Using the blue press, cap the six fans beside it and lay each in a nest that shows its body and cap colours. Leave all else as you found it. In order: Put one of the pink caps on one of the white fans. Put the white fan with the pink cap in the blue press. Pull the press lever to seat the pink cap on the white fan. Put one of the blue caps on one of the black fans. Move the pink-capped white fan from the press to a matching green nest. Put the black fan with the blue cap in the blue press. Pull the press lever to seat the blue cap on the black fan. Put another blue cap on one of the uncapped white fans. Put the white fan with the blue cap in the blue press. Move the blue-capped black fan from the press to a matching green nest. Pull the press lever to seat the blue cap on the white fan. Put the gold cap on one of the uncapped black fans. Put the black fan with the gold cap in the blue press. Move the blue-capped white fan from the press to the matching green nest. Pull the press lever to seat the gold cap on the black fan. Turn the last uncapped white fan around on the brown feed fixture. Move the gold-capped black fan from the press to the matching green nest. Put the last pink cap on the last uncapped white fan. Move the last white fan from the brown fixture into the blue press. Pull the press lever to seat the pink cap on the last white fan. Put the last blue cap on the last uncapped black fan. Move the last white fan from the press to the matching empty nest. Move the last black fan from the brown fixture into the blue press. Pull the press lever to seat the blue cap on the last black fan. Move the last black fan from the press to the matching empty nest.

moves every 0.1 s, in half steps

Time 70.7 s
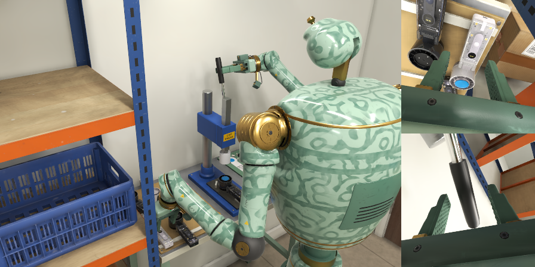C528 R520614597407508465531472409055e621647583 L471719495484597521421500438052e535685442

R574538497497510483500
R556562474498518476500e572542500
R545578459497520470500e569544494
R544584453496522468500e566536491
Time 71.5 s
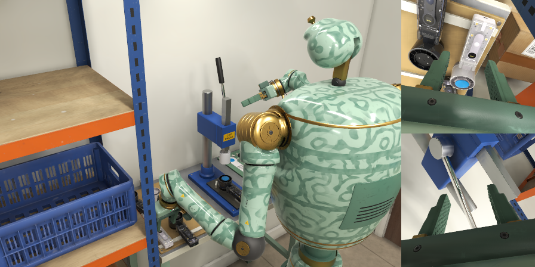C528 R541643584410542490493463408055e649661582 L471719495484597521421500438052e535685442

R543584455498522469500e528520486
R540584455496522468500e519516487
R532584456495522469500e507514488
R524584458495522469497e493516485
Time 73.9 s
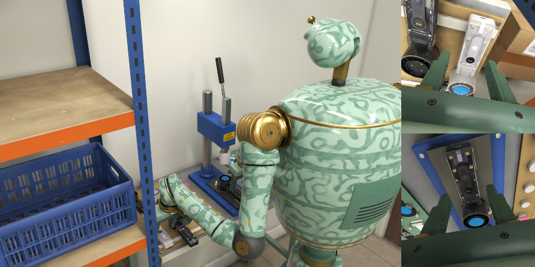C528 R537718551485597521418500443052e616673554 L469725496482597518419496441052e535685443

R497542508500504500500 L488540506496504505500
R496542509 L491536506
R495534506 L495530506501500498500
R498526506 L500524507504500495500
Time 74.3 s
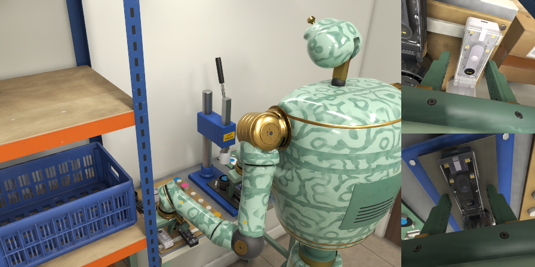C528 R536726552486597522417500444052e616673554 L467733497482597518418495442052e535686444

R499520504 L504514505505500494500
R499514502 L505504504506500495500
R499506502 L503498502
L502498501501500498500
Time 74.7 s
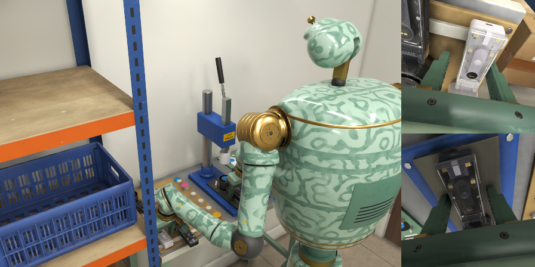C528 R536729553486597522417500444052e616673554 L468734498485596521418500442052e534686445

hold
R500500500 L500500500
hold
R500500500500500500478 L501500498500500500478
hold
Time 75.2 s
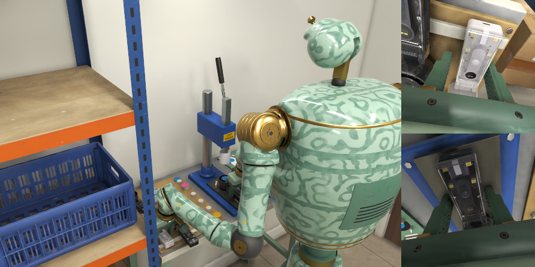C528 R536729553486597522417500444034e616673554 L468734498485597521418500442036e534686445

hold
hold
R502492497500500500494 L500492500500500500494
R505478494 L500478500
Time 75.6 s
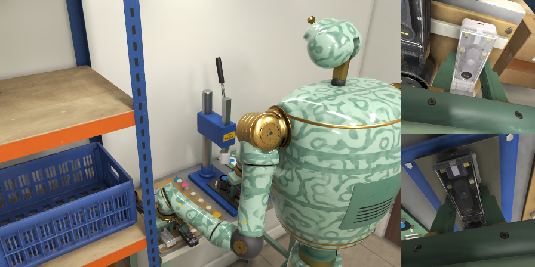C528 R536728553486597521417500444035e616673554 L468733498485597521418500442034e534686444

R516466502e514500515 L502452501
R536460519 L503426500
R554466542 L521426513e494500505
R567482561 L551454535e519508519
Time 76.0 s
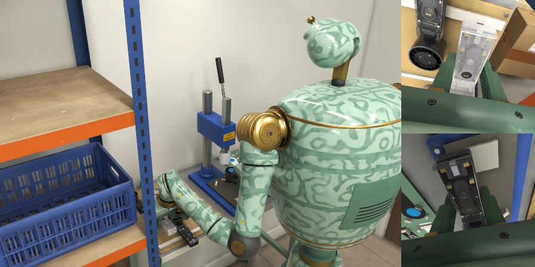C528 R544721558485597521417500444035e622674558 L471720500485597521419500442034e532685444

R573494573 L574482554e537512527
R575498577500500500500 L582496560e546514529
R572498575 L582502560e549512531
R570500574 L583504559501500498500
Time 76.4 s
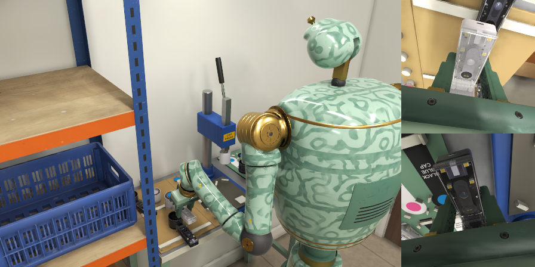C528 R560721574485597521417500444035e638674567 L488720512485597521419499442034e541688450

R564500579 L583502559
R552502588502498501500 L582502560
R532502595 L582502560e532500521
R512506598 L582504560e518500513
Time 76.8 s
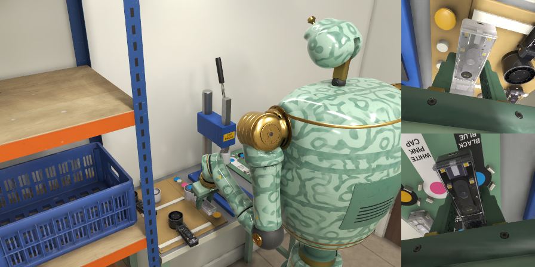C528 R569722593485597521418500443034e650670574 L506720525484597521419499442034e551689456

R496506601 L582506557501500498500e509502514
R481508600 L580504556e504502518
R475508598 L566502548e500502517
R475508595 L547502534e497502515
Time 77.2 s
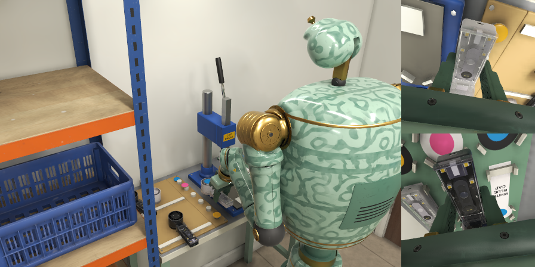C528 R566724615486597520418500443035e643664578 L521722536484597521419499442034e552689460

R479506579 L527500517e499502509
R484502555
R490500530
hold
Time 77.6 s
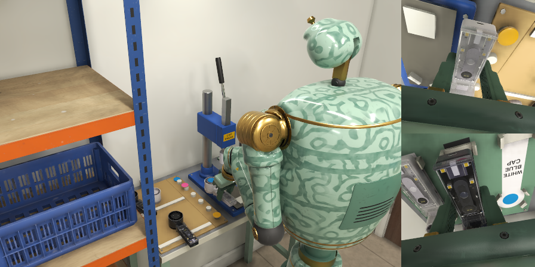C528 R563725625485597521418500443035e635660580 L523722538485597521419500442034e552690461

hold
hold
hold
hold
R498504499 L511498508e493500502
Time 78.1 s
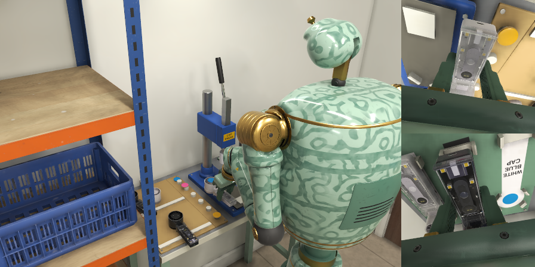C528 R563725625485597521418500443035e635660580 L523722538485597521419500442034e552690461

R498510499 L526498519e493502510
R500514500502498501500 L546498531e496504522
R502516501 L561500542501502498500e490504530
R502516501 L560506544e489504532
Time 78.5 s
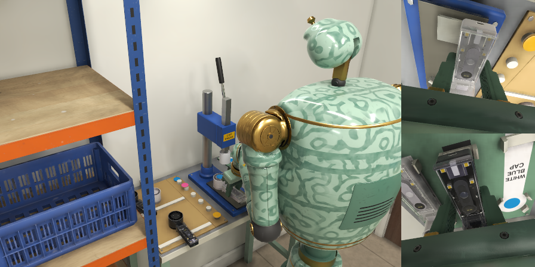C528 R563729625485597521418500442035e634661579 L533722546485597521418500442034e551690465

R500516500 L546514536e486502527
R500516500 L522522524e479502515
R500514500 L505526514e476502505
R498514499 L498522506e483500500
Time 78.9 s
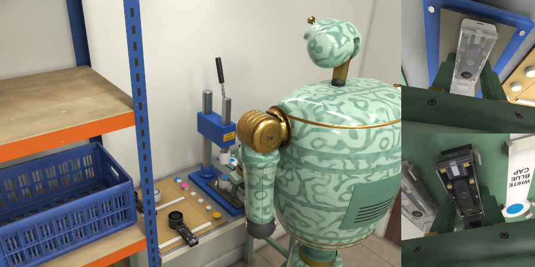C528 R563733625485597521418500442035e633661578 L537727550485597521418500442034e547691469

R498512499 L496514502
hold
R500502497498500499517 L500502500500500500517
hold
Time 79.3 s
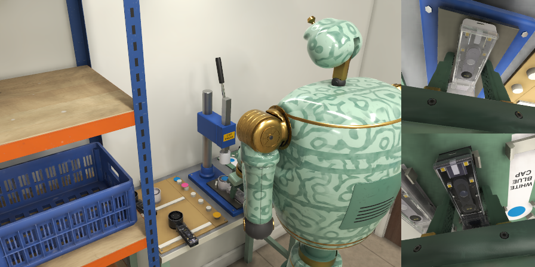C528 R563734625485597521418500443051e631661578 L537729550485597521418500443051e545691469

R501498498
hold
R501498498 L500496500
R501482498 L501482498
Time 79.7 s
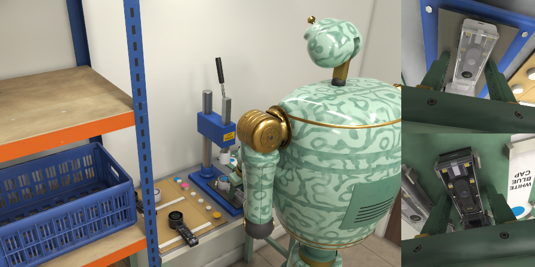C528 R563733625485597521418500443052e631661578 L537728551485597521418500443051e546691469

R504462495500500500503 L500464493500500500490
R503432492 L491444479498500499500e522498501
R499410487500496503500 L477438461496500499500e512500494
R488404486502490514500 L452460440494500498500e507498478
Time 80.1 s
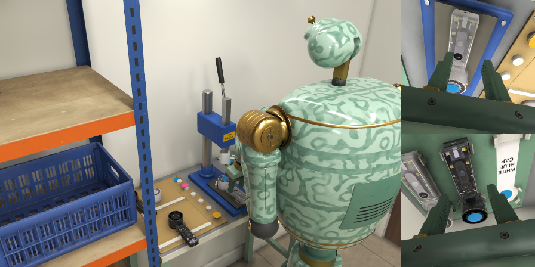C528 R563721624484596521419499442055e637660581 L535718546486597520418500443041e549691469

R475410484502482524500 L431492425492500497500
R469412482503478530500 L425508420491500496500
R464412481503476530500 L430510424491500496500
R463414483502476531500 L444506441494500495500
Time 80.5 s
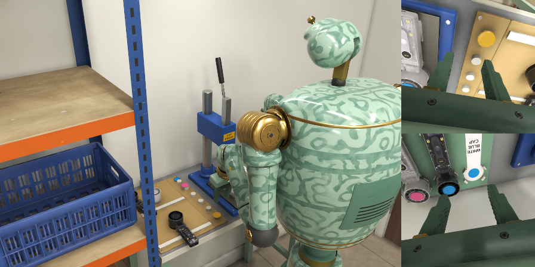C528 R556700620460590519431484429055e645658583 L519718529490598514418500443041e547690459

R463412483504478532500 L464504461
R466412482504478532500 L483502480497498500500
R465412480502476531500
R467412481503476530500
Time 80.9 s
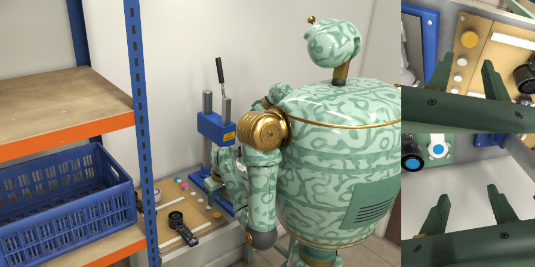C528 R549681616438577512449472419055e648657585 L515718525491599513419500442041e546689456

R465412480505478531500
R465410480504478532500
R467410478502478531500
R468410479502478531500
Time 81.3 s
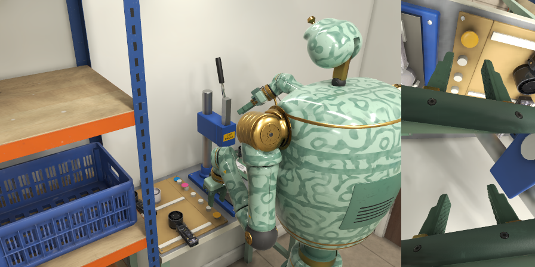C528 R541662612421561502470465411055e648655586 L515718525491599513419500442041e546689456

R468410479504476532500
R468410479504476532500
R469410478505478531500
R471410479503478530500
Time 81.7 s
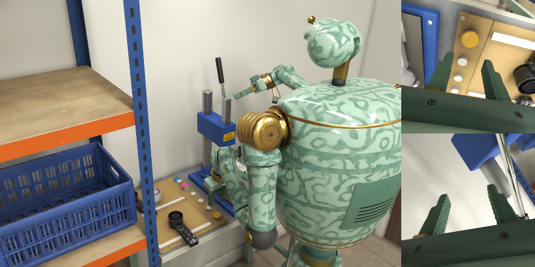C528 R535646608411544491491463407055e644653587 L515718525491599513419500442041e546689456

R471410479502478531500
R471410479504478532500
R472410477504478532500
R474410478503478530500
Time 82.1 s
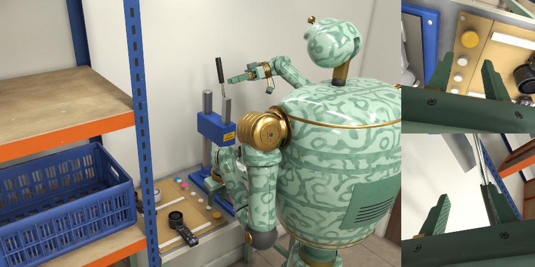C528 R528624603406521474518467407055e636650587 L515718525491599513419500442041e546689456

R475416479502480528500
R480436483502484521500
R488458489501490516500
R496478495501496508500
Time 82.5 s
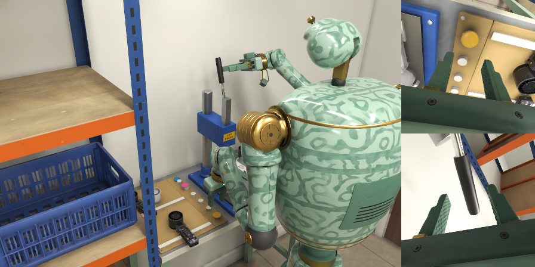C528 R524612600407508464532471410055e628646587 L515718525491599513419500442041e546689456

hold
R500498500
hold
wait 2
R488502493 L501516498
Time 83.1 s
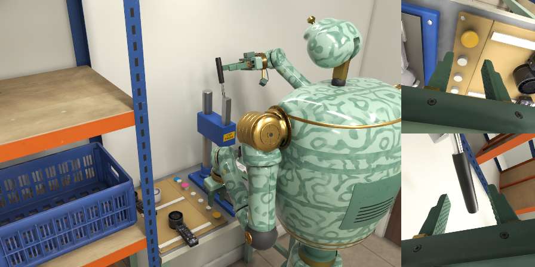C528 R524612600407508465532472410055e627646587 L515718525491599513419500442041e546689456

R472502487 L501534498
R451502479 L501550498
R441504476 L502558497
R448504479 L502550497501502498500e472494474
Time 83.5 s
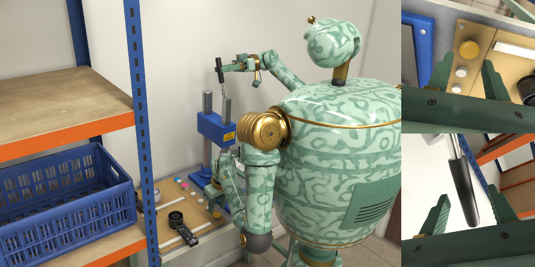C528 R515612596407508464532472410055e621644585 L516728525490599512419499442041e541688451

R466502485 L501532498e479496485
R483500493 L501514498e490498493
L503504500500500500500e498498499
hold
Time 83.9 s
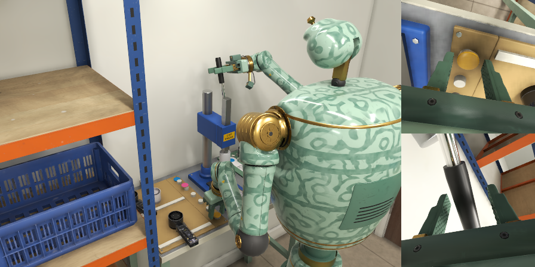C528 R510613595407508465532472410055e617643583 L516733525491599513418500443041e538688449

R503500500500500500465 L500498500
hold
hold
hold
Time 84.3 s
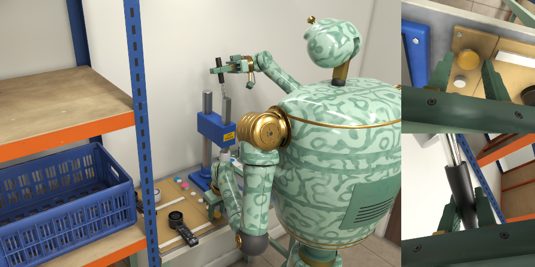C528 R510613595407508465532472410021e617643583 L516733525491599513418500443041e539688449

R501498498502500501497
hold
R502498497502500501508 L501500498500500500484
R507494490505500504500
R514492478511500508500
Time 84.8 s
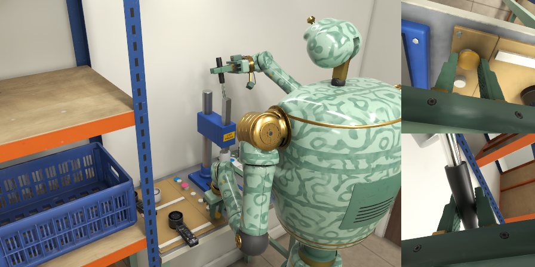C528 R511612594407507465532474409021e618644583 L516733525491599513418500443030e539688449

R527488460519500514500
R537486446526500519500
R543490437530498520500 L500498500500500500495
R544494436532498521500 L500496500
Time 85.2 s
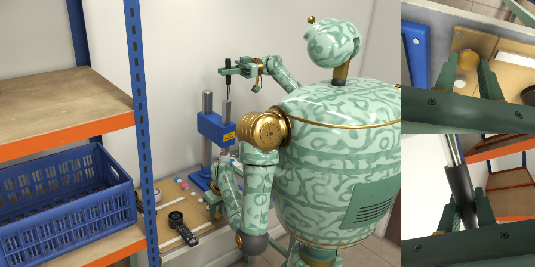C528 R519610583406501466534496406021e623652581 L516733525491599513418500443030e539688449

R546500434532498521500 L500482500
R546506434531498522500e525554469 L501462498
R544512436531498522500e524556463 L497432498
R543518437531500522500e526554462 L486412495
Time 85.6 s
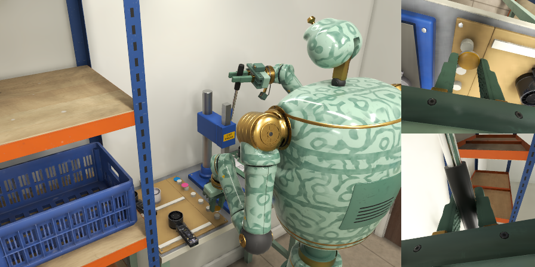C528 R528611569407493465533523408021e629663576 L515722524491599513418501443030e541688451

R542522439530500520500e530552460 L457422488
R542528439530498520500e530550455 L425446480499500502500
R541532441530498520500 L402468475
R541538444529498521500 L393482474
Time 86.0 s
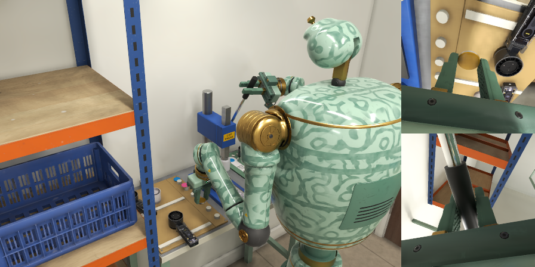C528 R537616557408487463527548417021e636674566 L499712520492599513418501443030e541690461

R539542447529498521500 L395488475
R538546448530500520500 L402490475e414488482
R535550452530500520500 L424492479e414480462
R533554455527498520500 L451494486e433480463
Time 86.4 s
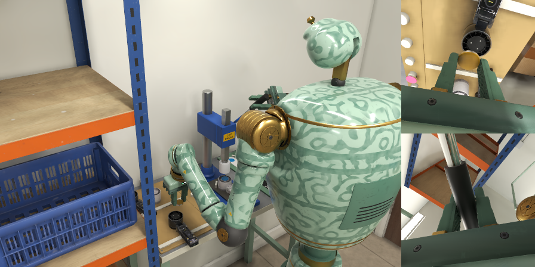C528 R545626546411481459517570430021e644683554 L480710516492599513418501442030e525688458

R532558456529498521500 L478496493e465488480
R530560460530500520500
R526564464529500518500 L500498500
R524566468527500520500
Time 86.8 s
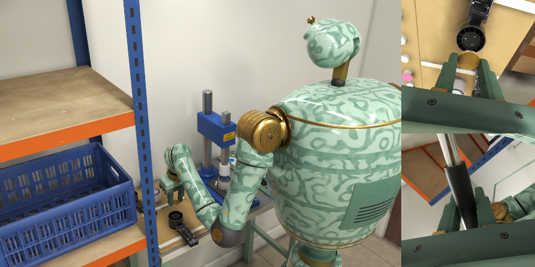C528 R551638538414477454505585447021e653689540 L478710515491599513418500442030e521687456

R521568471529500521500e530510438
R518570476530500520500e521506444
R515574479530500520500
R512574484529500518500
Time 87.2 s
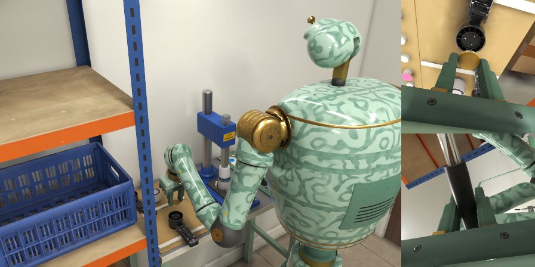C528 R554653532418474449490594468021e659690528 L478710515491599513418501442030e521686456

R508564489525500516500
R505552494521500513500
R502538497514500508500
R501526498508500506500
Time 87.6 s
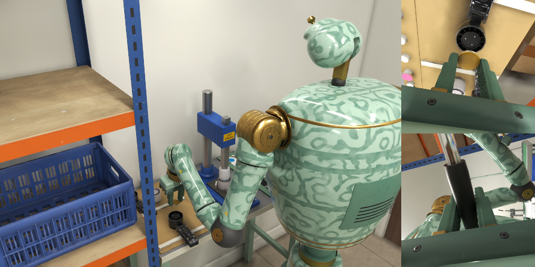C528 R555663531420474445481596481021e659691523 L478710515491599513418500442030e521686456

R501516498
hold
R500506500501500498500
hold
R500504500500500497500 L500502500
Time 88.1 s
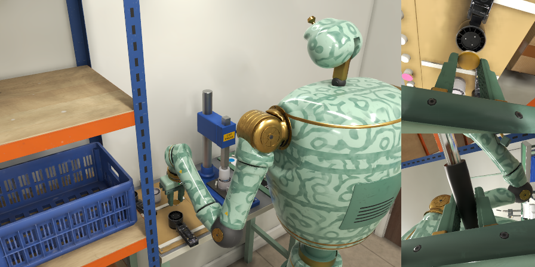C528 R555663531421474445480596482021e659691523 L478710515491599513418500442030e521686456

R500494500495500494500 L499516502
R499478502489500492500 L497534500
R496452505481500486500 L498550499
R493432510473500480500 L497556498
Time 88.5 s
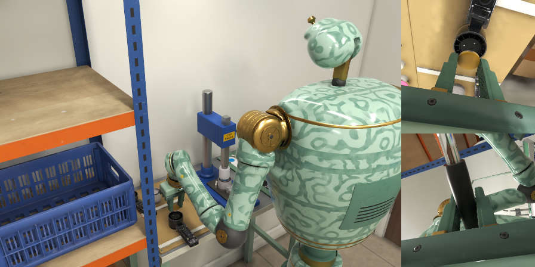C528 R555657532418475448488596473021e660690525 L478718515492599513418500442030e524687455

R488424516467498478500 L497546500
R485422521465498477500 L497530500
R481424526465500477500e475494554 L500514500
R479426529465500477500e467490558 L500506500
